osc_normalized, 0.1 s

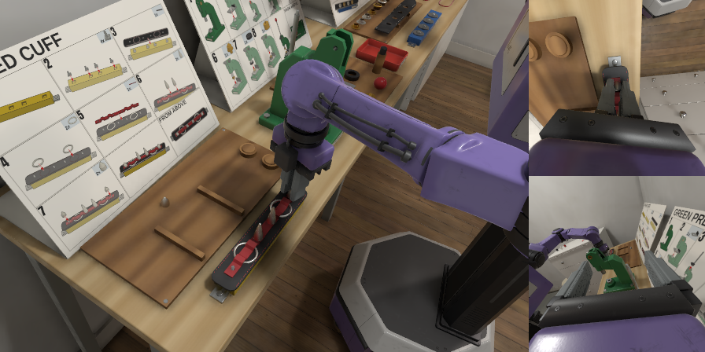R 563 -84 276, 2 100 -7, 98 -3 -22, 94. L 412 370 51, -1 0 -100, -91 41 1, 14. Camera 303 857 574, 23 -67 -71, -91 -41 10

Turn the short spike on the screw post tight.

[0.000, 0.000, 0.000, 0.000, 0.000, 0.000, -1.00, 0.000, 0.000, 0.000, 0.000, 0.000, -0.251, 1.00]
